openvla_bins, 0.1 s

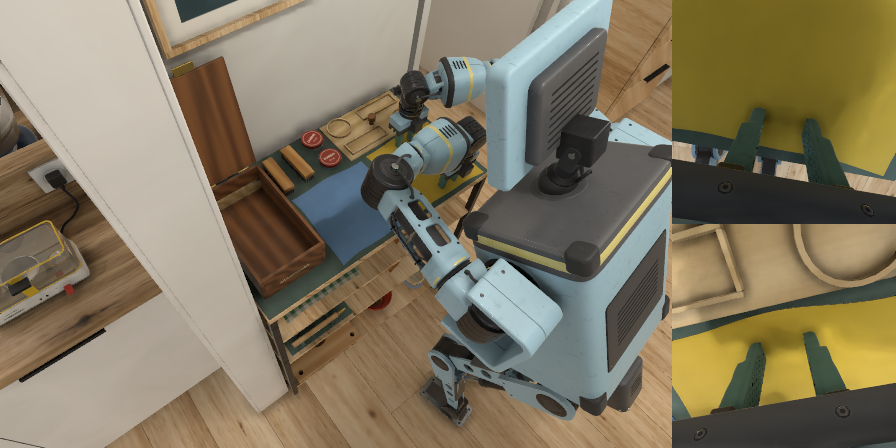R 210 -256 1417, -1 53 85, 80 -50 32, 37. L 324 -126 1335, -6 47 88, 80 -51 32, 36. Base. Camera 1918, 0 -53 -85

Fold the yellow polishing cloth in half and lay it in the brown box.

128 128 128 128 127 127 79 128 128 128 128 128 128 84 128 128 128
